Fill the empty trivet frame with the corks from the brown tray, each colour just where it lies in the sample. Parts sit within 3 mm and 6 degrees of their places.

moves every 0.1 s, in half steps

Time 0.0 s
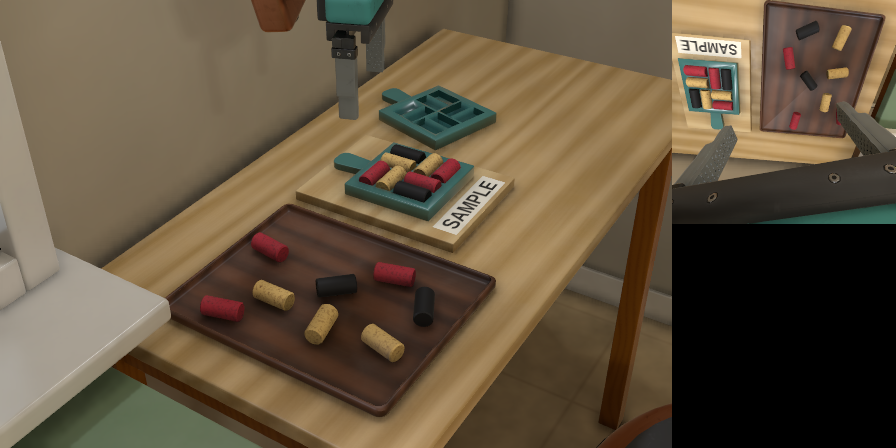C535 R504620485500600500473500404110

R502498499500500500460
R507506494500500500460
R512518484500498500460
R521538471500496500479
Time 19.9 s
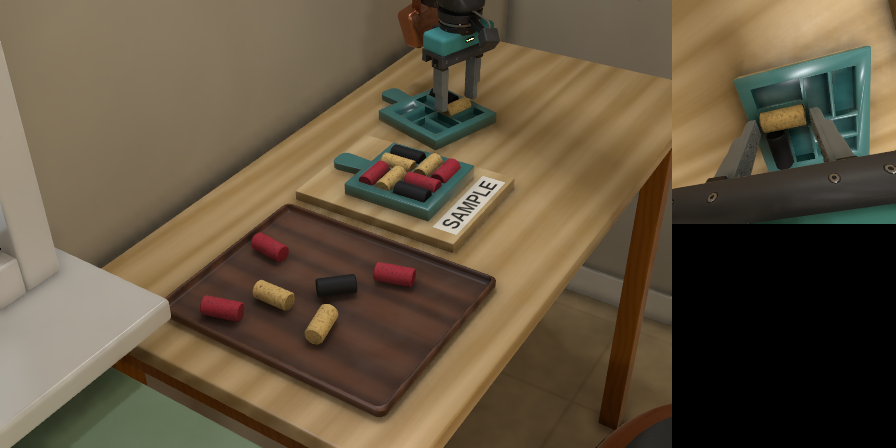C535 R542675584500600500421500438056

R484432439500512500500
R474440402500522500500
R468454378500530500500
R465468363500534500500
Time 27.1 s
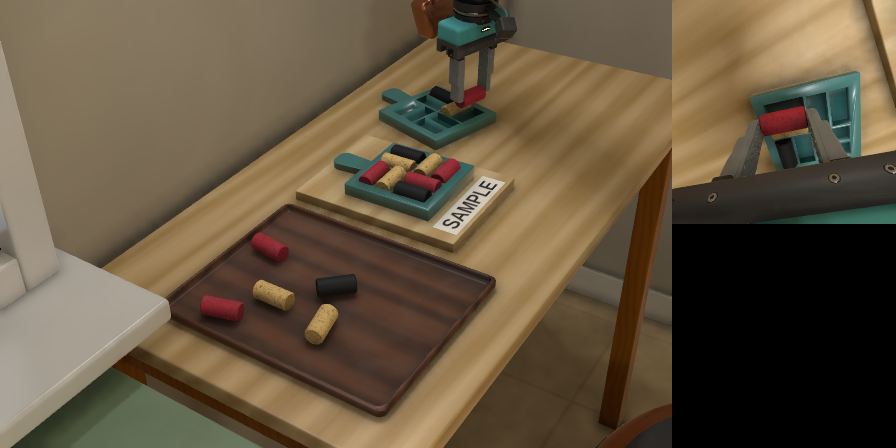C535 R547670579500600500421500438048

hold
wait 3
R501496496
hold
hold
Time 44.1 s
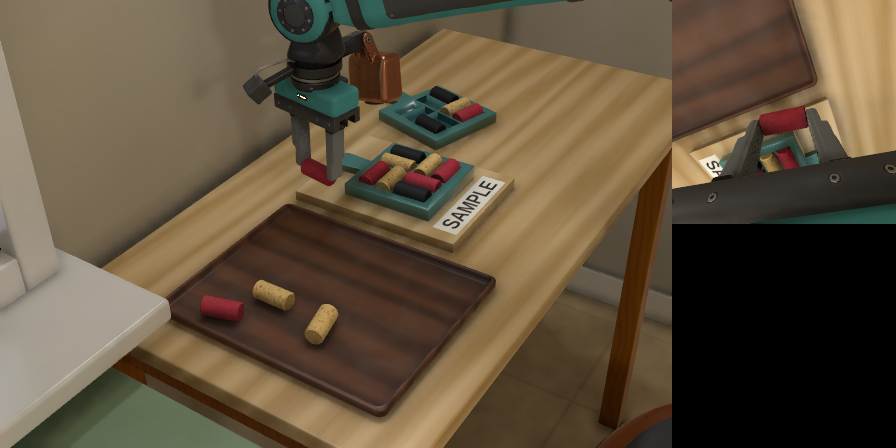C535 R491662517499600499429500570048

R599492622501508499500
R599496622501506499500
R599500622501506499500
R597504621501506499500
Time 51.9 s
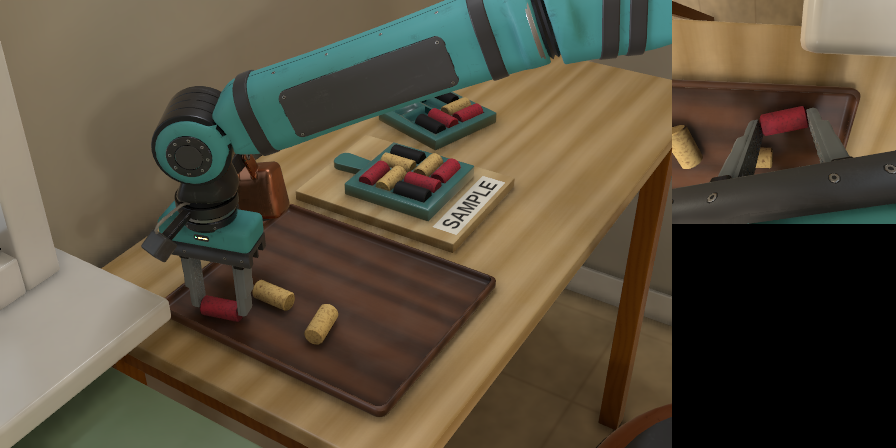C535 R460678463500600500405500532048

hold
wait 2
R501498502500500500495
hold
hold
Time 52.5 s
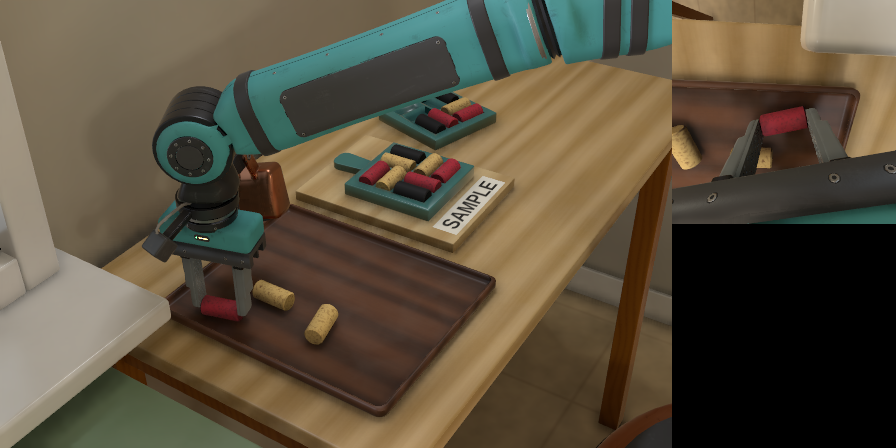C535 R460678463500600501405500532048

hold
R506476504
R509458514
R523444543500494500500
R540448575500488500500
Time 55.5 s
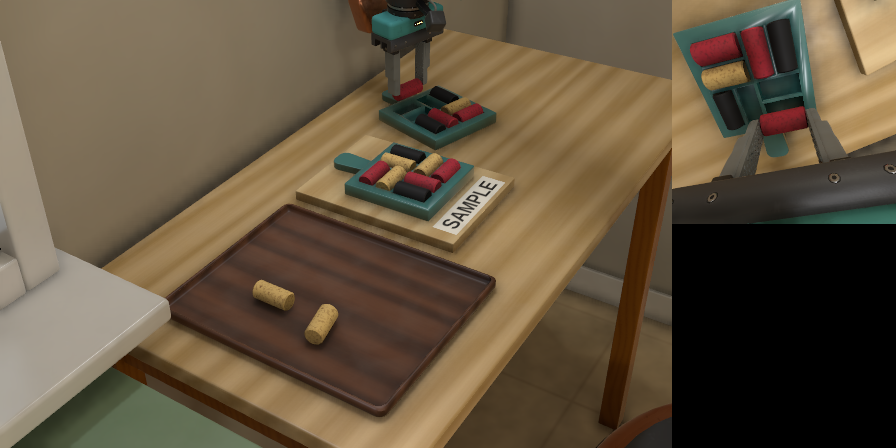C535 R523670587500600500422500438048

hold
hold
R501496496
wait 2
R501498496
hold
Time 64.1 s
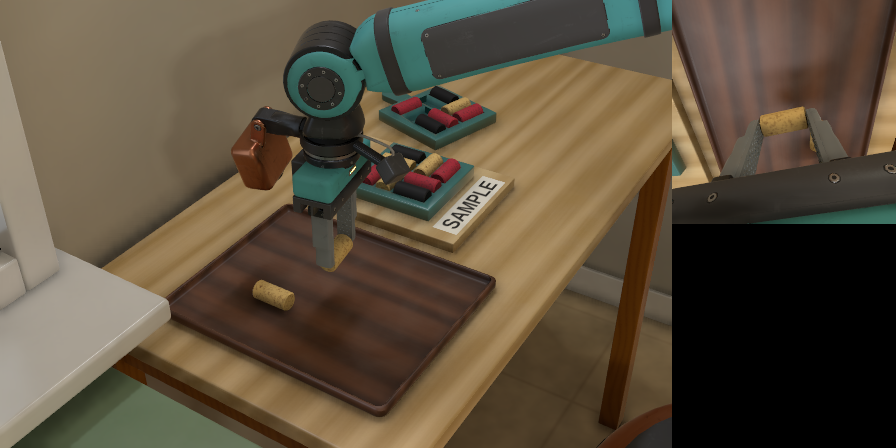C535 R495663474500600499456499410048

R545474647502516499500
R546482649502516499500
R546488650502516499500
R546492651502516499500
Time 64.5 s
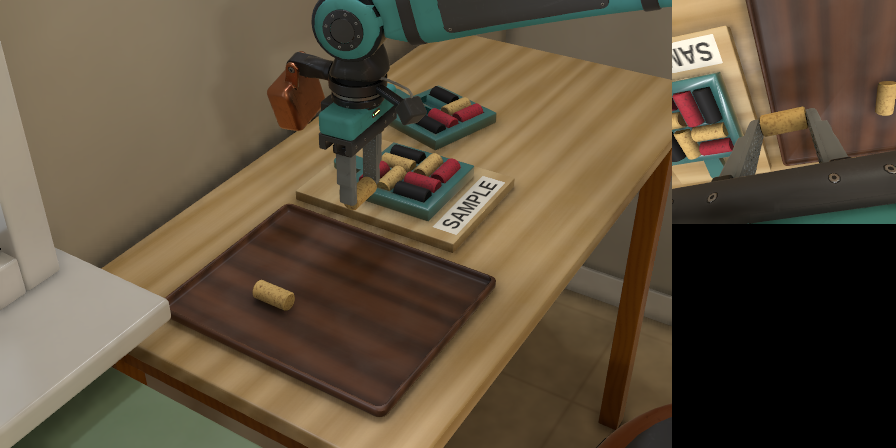C535 R503660500500600499447499415048

R546494650502516499500
R546498651502518499500
R546500650502518499500
R547504651504516499500
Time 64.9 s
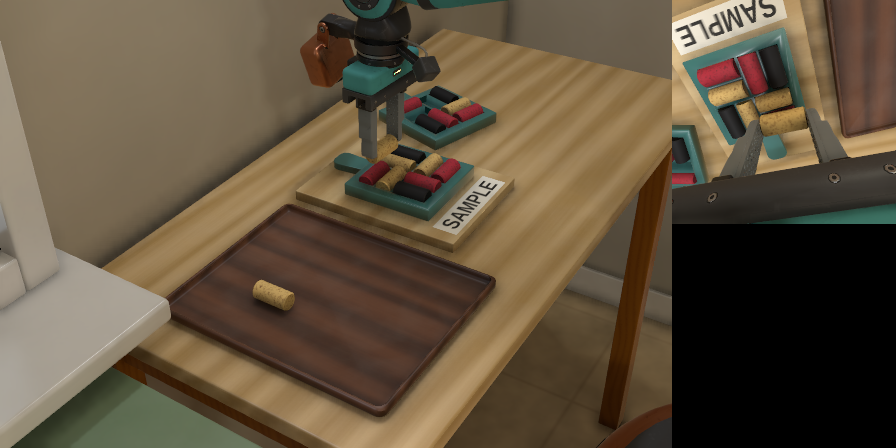C535 R511660527500600499438499421048

R545504652504516499500
R546508650503516500500
R546510650502516499500
R547516649501516499500
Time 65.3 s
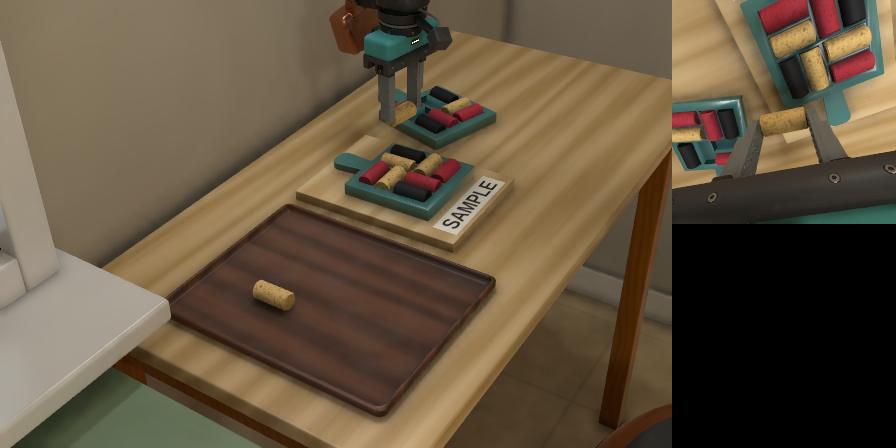C535 R519662554499600499431499428048

R543520646501516499500
R540524629501516499500
R533526610503516500500
R525528577503512500500
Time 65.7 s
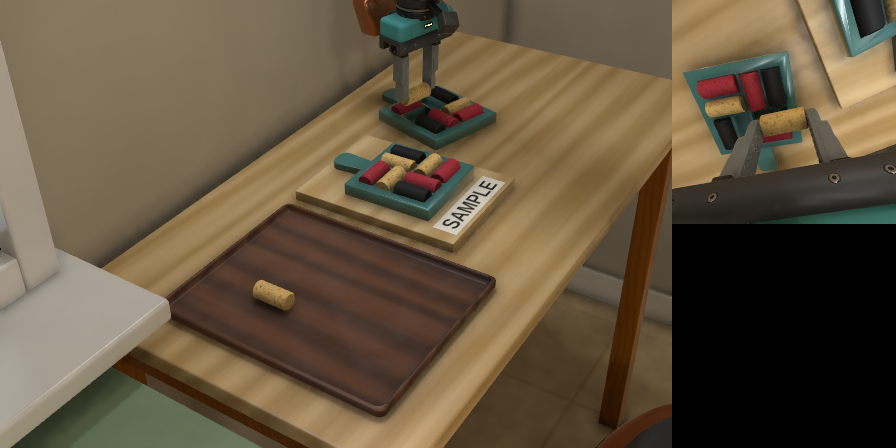C535 R526666577499600499424499435048

R515528547503510500500
R508520522
hold
hold
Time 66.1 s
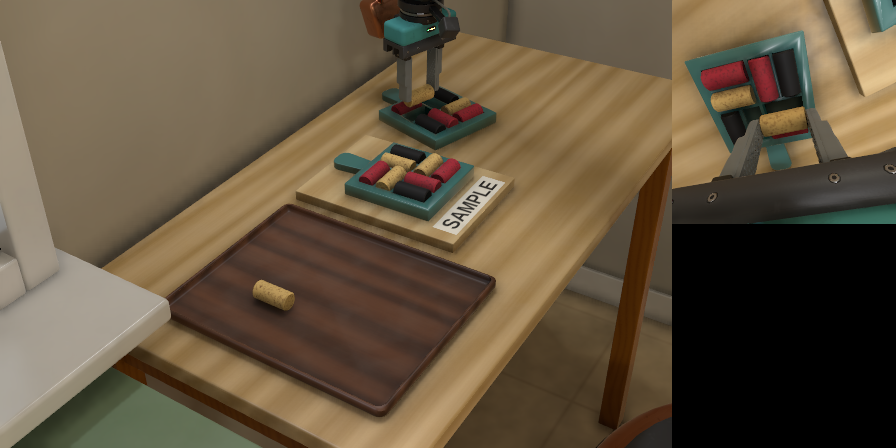C535 R527670582500600500422500438048

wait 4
R501496496
hold
hold
hold
R501514498
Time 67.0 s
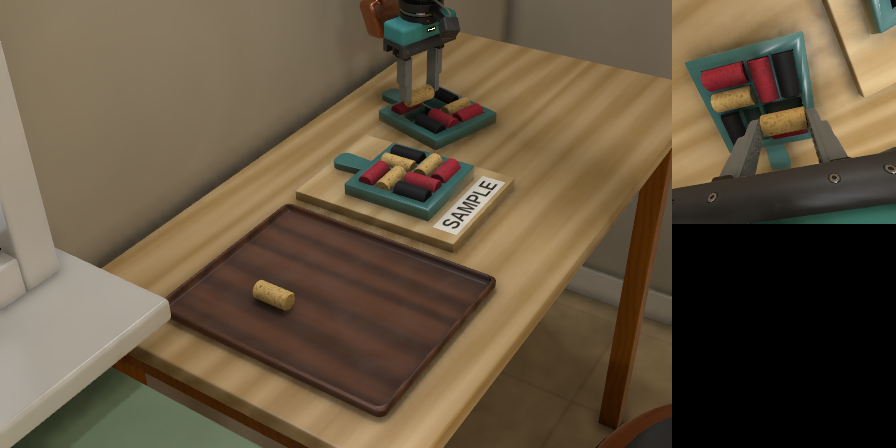C535 R527670581500600500422500438048

R501528498
R501536498
R501532498
R501522498
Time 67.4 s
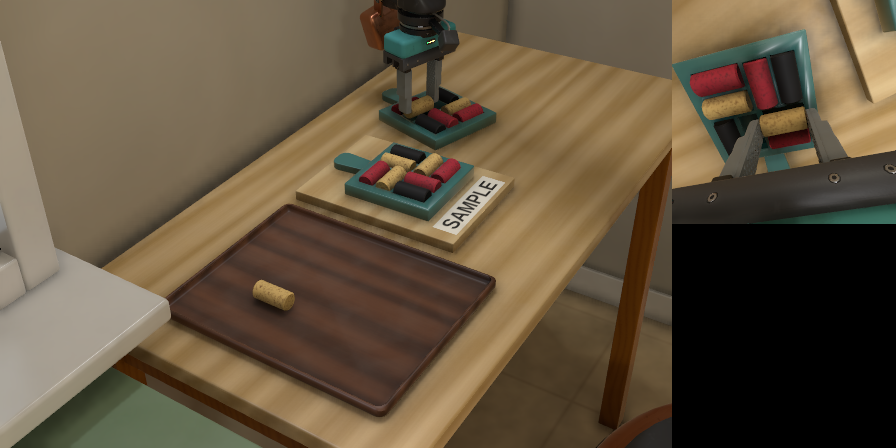C535 R527675581500600500422500438048

R501516498500500500510
R501508498500500500507
hold
hold
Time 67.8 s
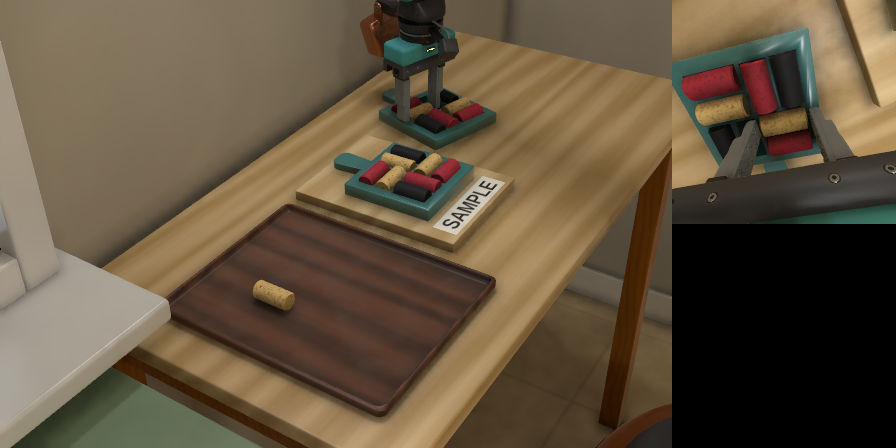C535 R527678581500600500422500438055

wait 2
R499478494
R496458489500502500507
R488438467500508500500
R475434442500514500500
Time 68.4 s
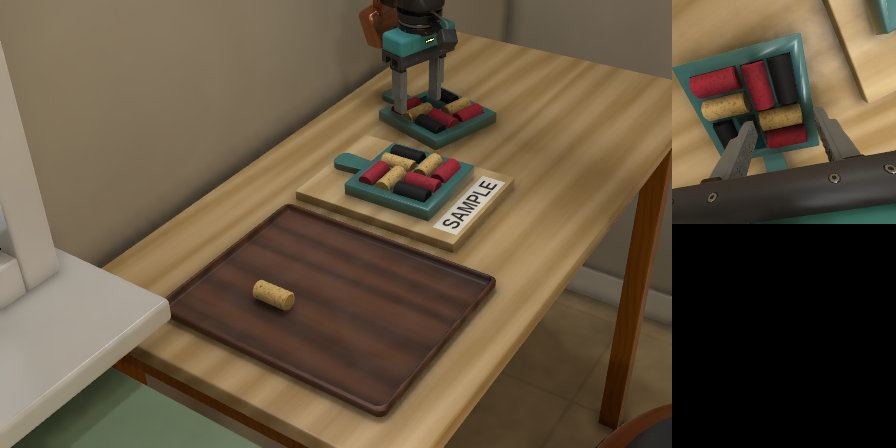C535 R526672580500600500421500439062

R461440410500524500500
R449452386500532500500
R443466373500538500500
R441476368500540500500
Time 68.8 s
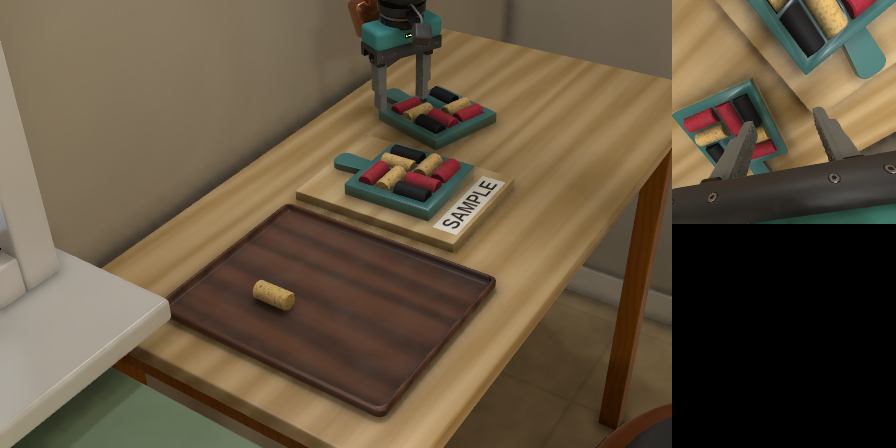C535 R518663561500600500411500454062

R440484366500542500500
R439488365499542502500
R440490364499542502500
R440494365498540501500
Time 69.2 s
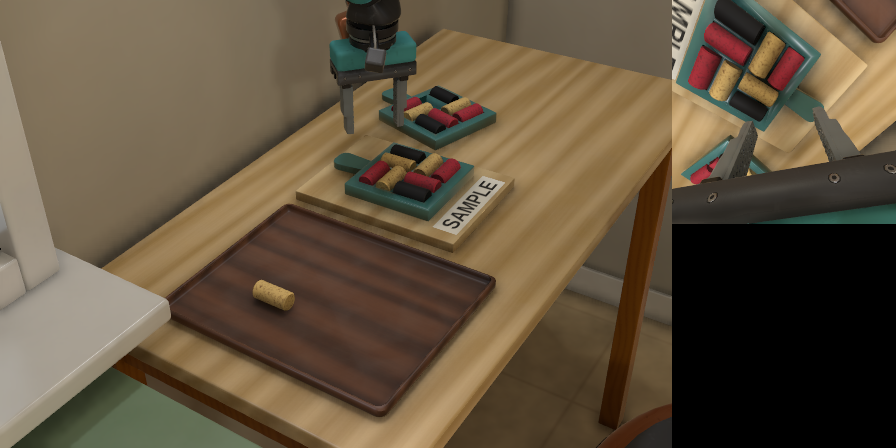C535 R507661537500600501402500479062

R441498365498540500500
R439500364498540500500
R439502365498542500500
R438504365498542502500
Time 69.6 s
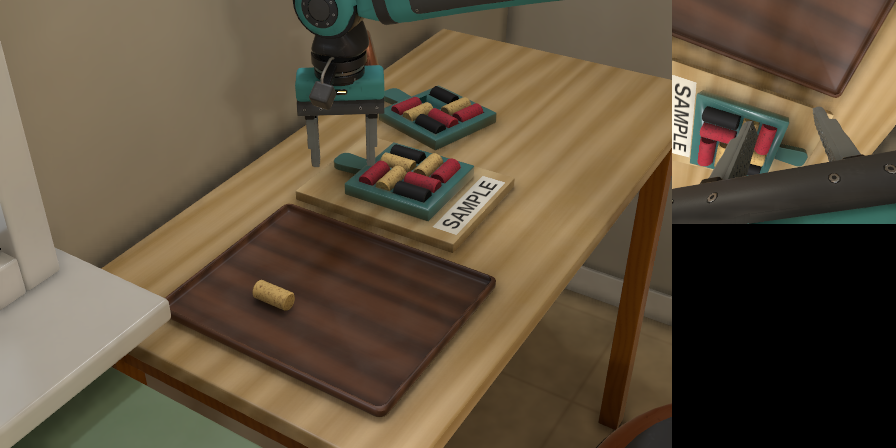C535 R496661513500600501400500505062

R439508367498542502500
R440512366498540502500
R441516367498540500500
R440520369498540500500
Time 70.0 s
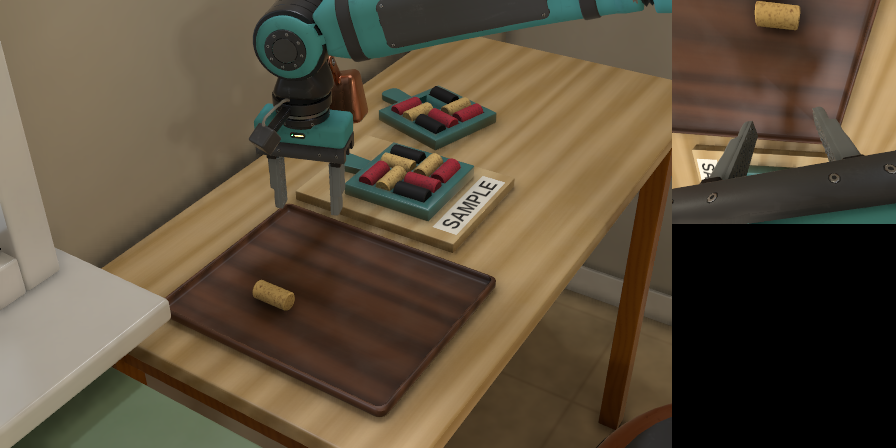C535 R485663489500600501405500530062

R446524383498540501500
R455526402498536501500
R471526432498530501500
R482526458498522501500
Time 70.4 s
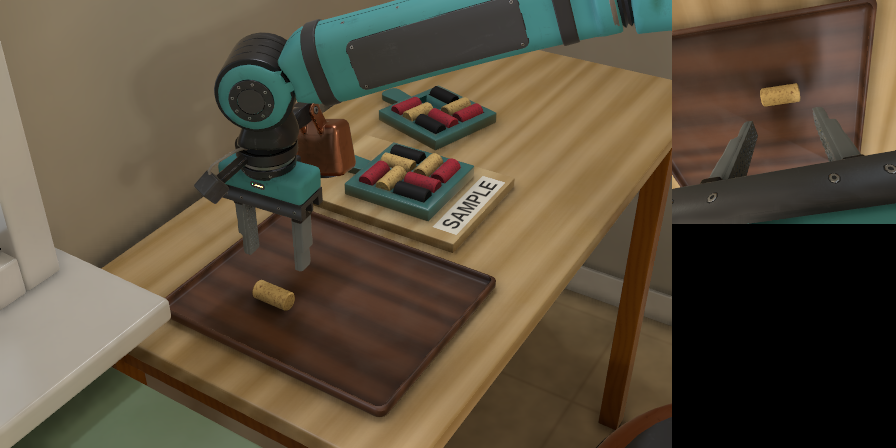C535 R476668471500600501414500551062

R492518479498514501500
hold
hold
hold
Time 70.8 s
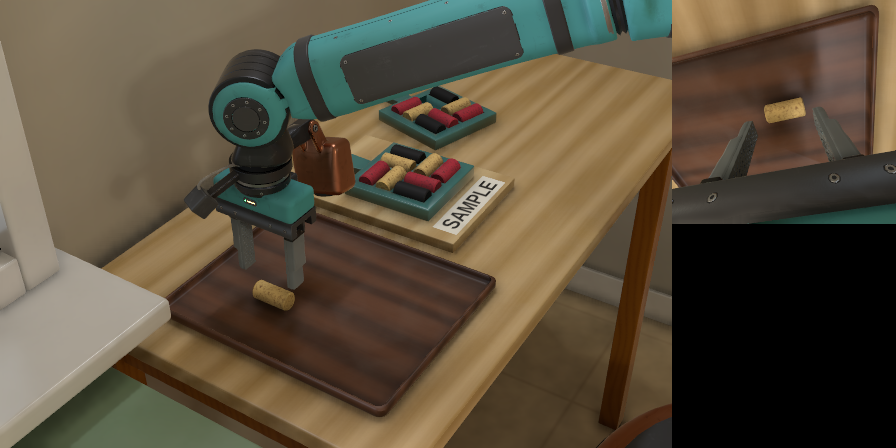C535 R475670468500600500417500556062

hold
hold
R501500502
R502500503
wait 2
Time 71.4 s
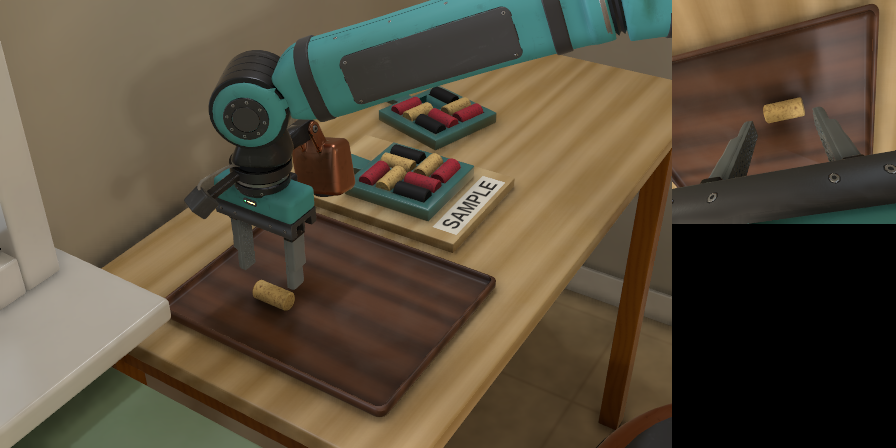C535 R475671469500600500417500556062

hold
R503512501
R503526501
R500532500
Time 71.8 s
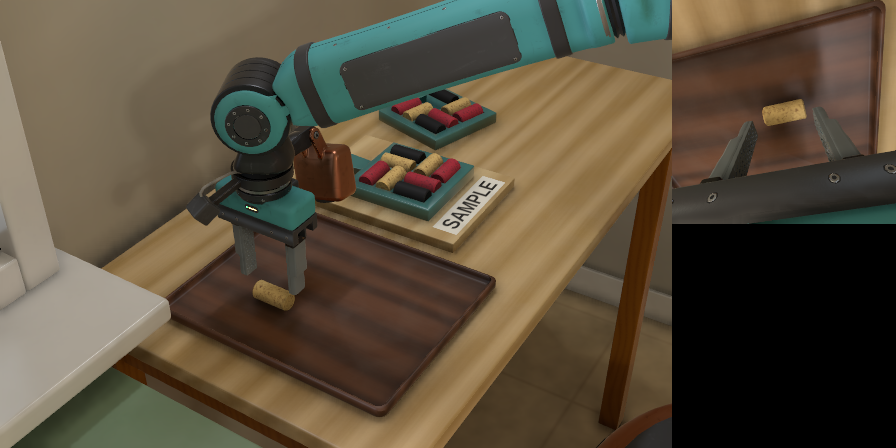C535 R475674469500600500417500556062

R500524500
R500514500
R503506501
hold
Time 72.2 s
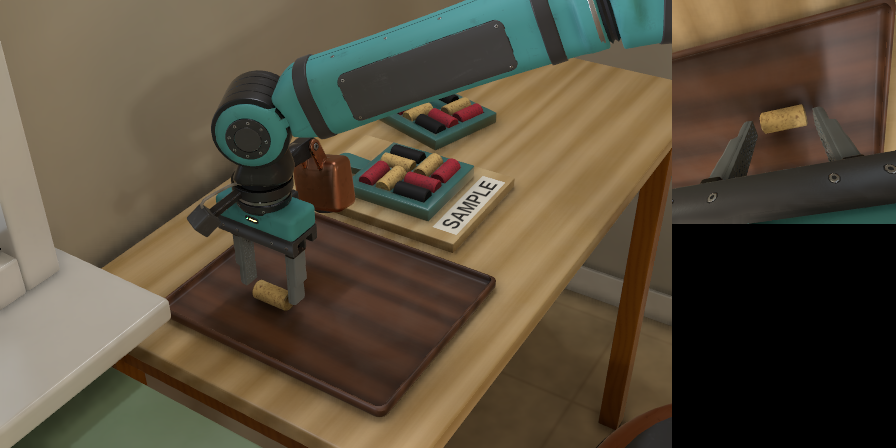C535 R475677469500600500417500556062

hold
R503498501500500500482
hold
hold
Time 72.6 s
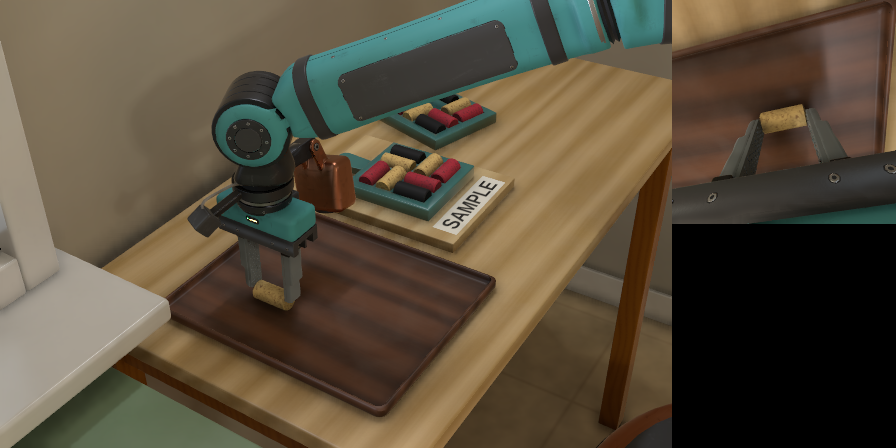C535 R475677469500600500417500556048

hold
hold
R502498499500500500496
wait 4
R503476505
R508456512
R522442539
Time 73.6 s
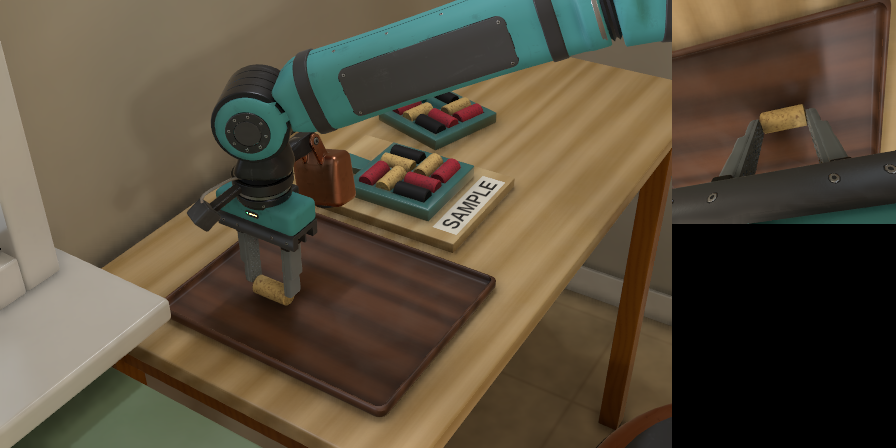C535 R475674469500600500417500556048

R535442568500502500500
R550452602500506500500
R559462625500510500500
R566472637500510500500
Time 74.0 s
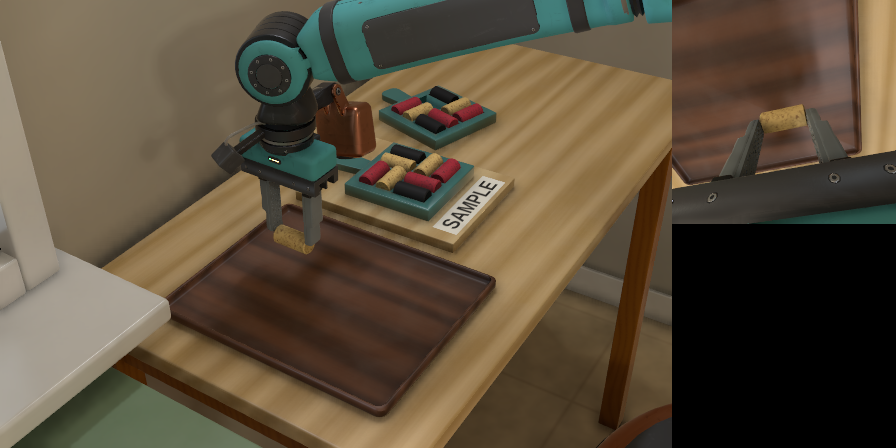C535 R483665485500600499419500559048

R569480640502510499500
R570486640503510500500
R570490640503510500500
R569492642502510499500
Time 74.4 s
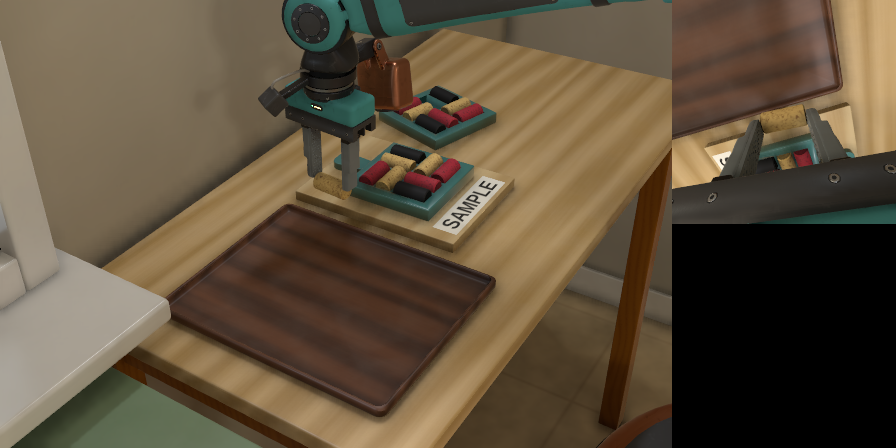C535 R495662510499600499423500564048

R570496642503510497500
R568498642503510497500
R570498641503510500500
R568500641501510499500
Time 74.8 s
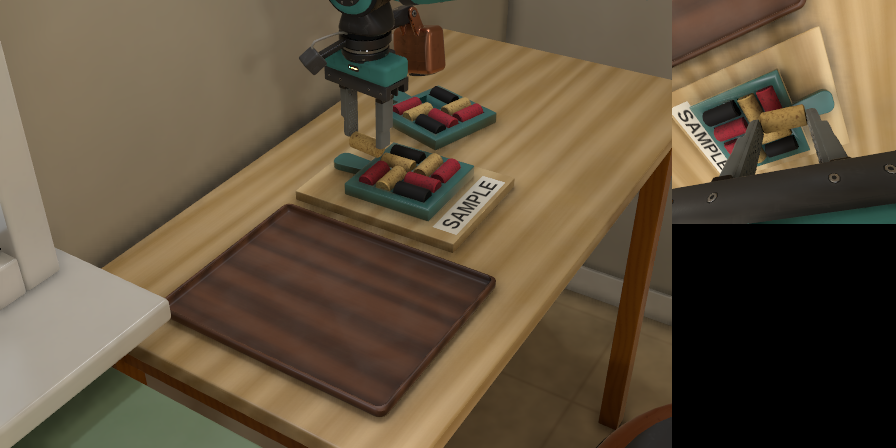C535 R507662536499600499427500568048

R569502641501510499500
R569506641501510499500
R570508642503510500500
R569508641503510500500
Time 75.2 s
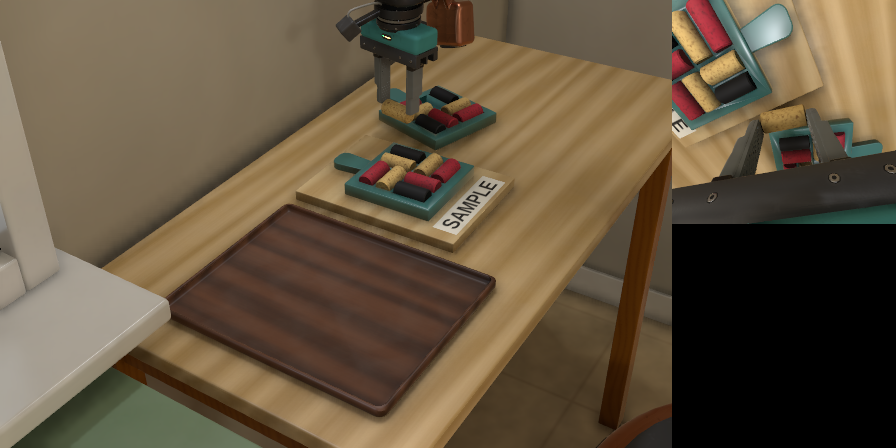C535 R519663561499600499431500573048

R567512638501510499500
R560514623501510499500
R553518603501508499500
R537518574504508498500
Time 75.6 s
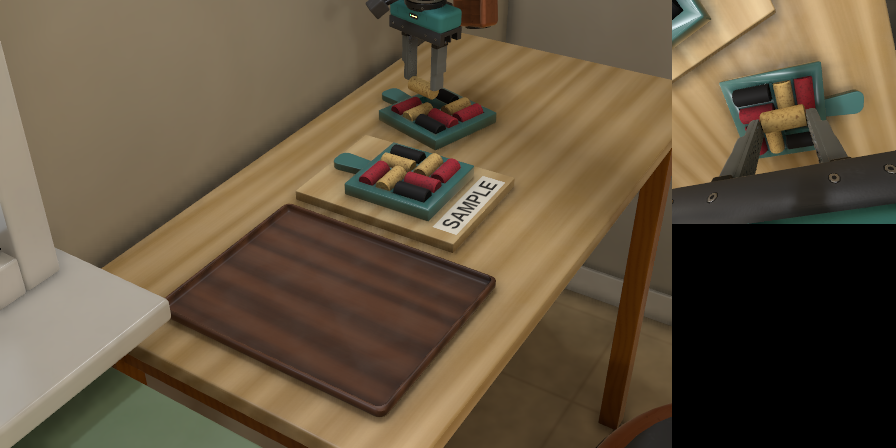C535 R530666584499600499436501577048

R526518550
R512512526
hold
hold
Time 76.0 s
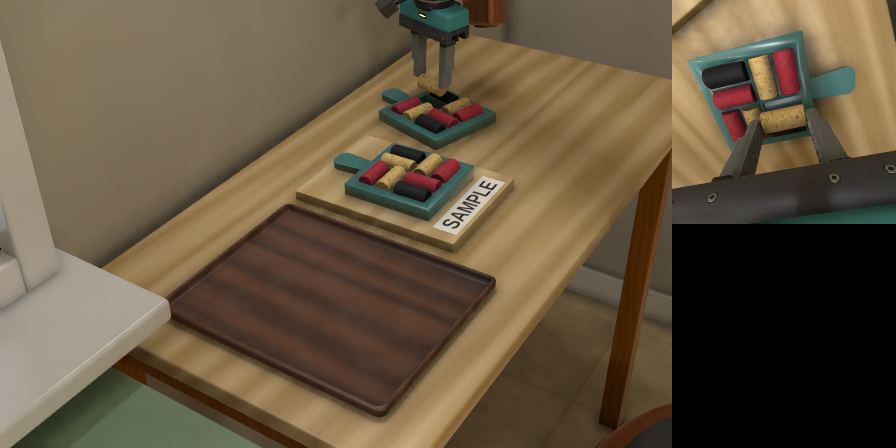C535 R533668591500600500438500578048

hold
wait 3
R501496496
hold
hold
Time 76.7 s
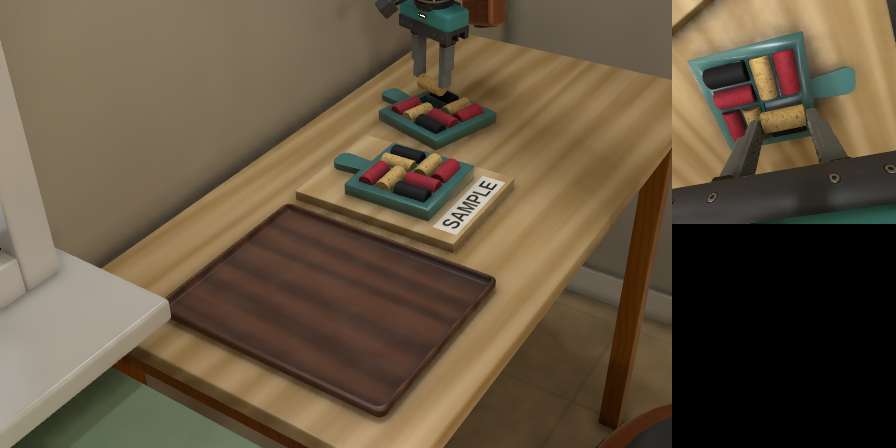C535 R533668591500600500438500578048

hold
R501512498495502496500
R501526498492502494500
R500534500491500493500
R501530498491500493500
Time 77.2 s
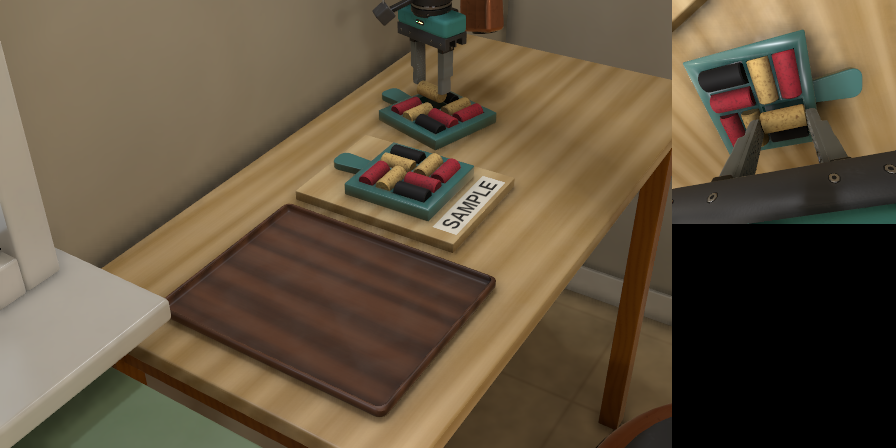C535 R533672591503600497438505579048

R501522498
R501514498498500499510
R501506496500500500504
hold
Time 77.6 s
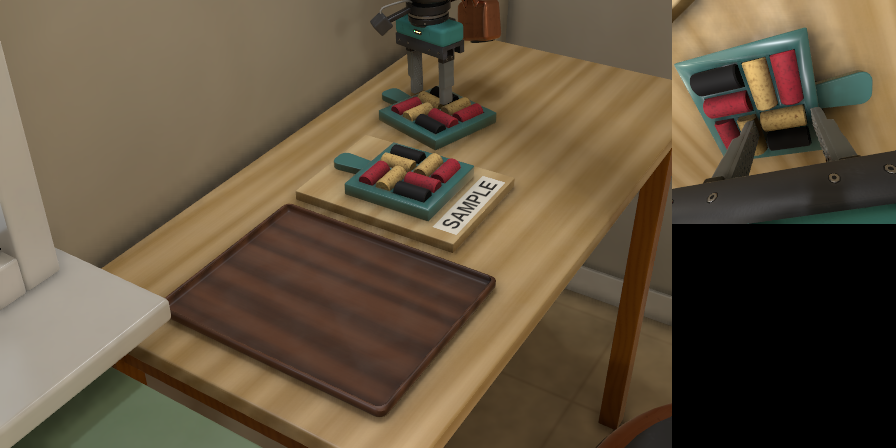C535 R533676591505600494438508578053

R501498498
hold
hold
hold
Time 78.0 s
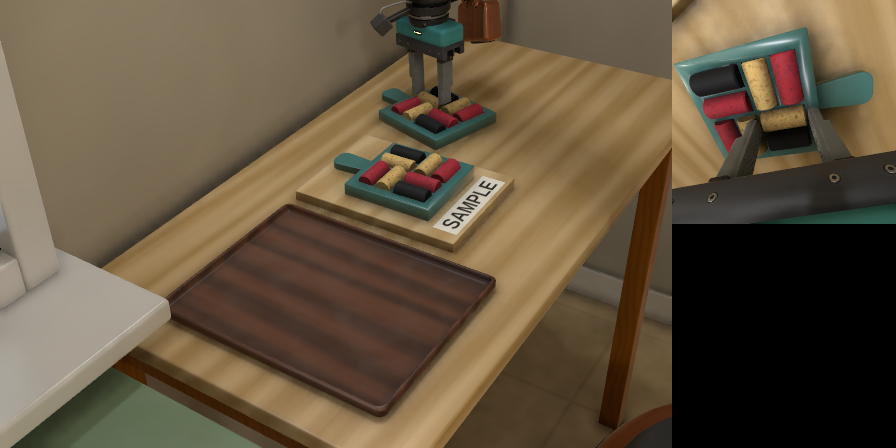C535 R533676591505600494439508578052

R500478497
R504456495500500500540
R510426490502500501540
R519408482505500504540
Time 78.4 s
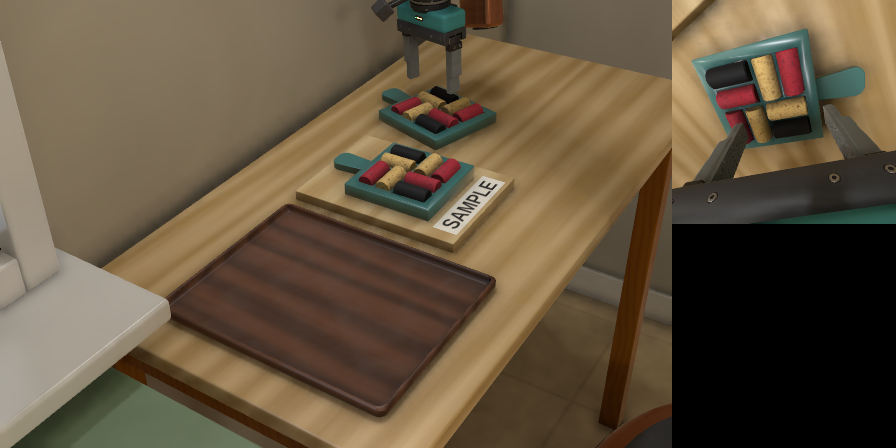C535 R534668590505600494438507579095

R525400474508500506526
R528406471508500506500
R523426477506500505500
R515446487505500504500
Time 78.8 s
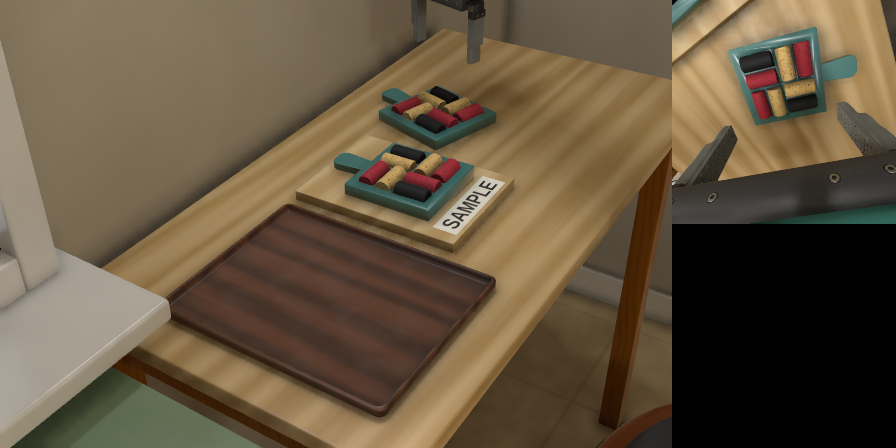C535 R538652586501600499438501579110

R507470495503500502500
R502484497
hold
hold
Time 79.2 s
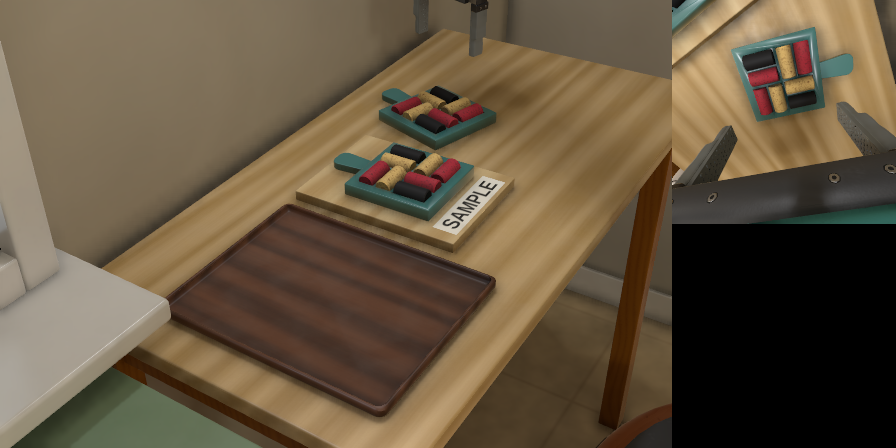C535 R539650586500600500438500579110

hold
hold
hold
hold
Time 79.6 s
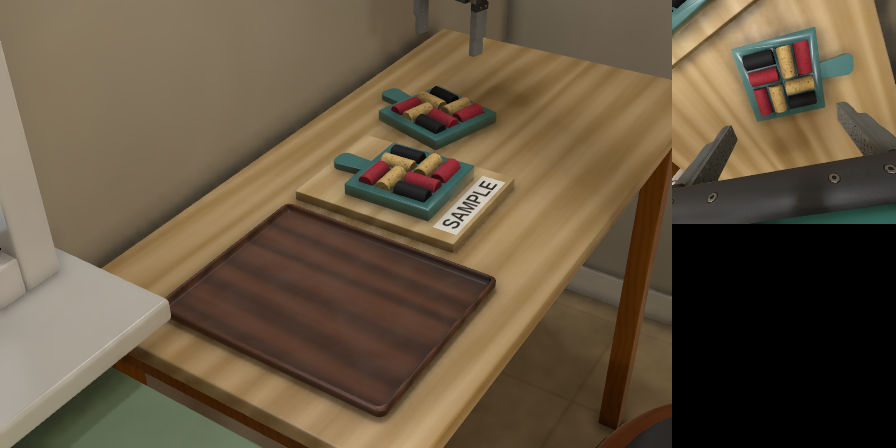C535 R539650586500600500438500579110

hold
hold
hold
hold
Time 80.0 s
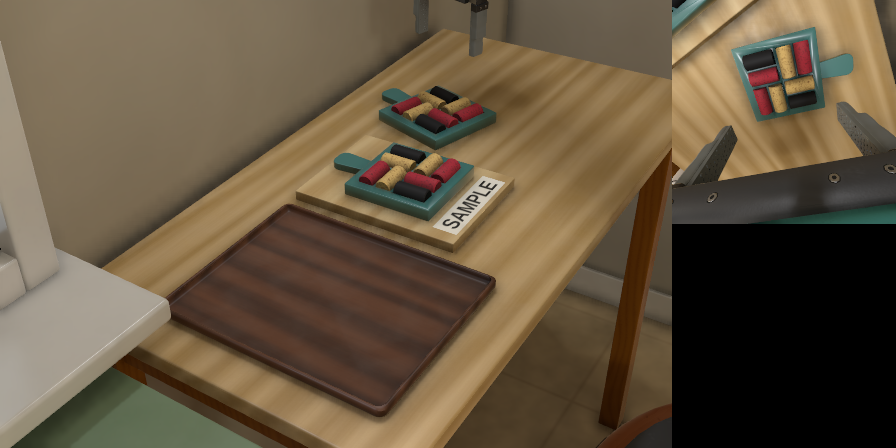C535 R539650586500600500438500579110

done
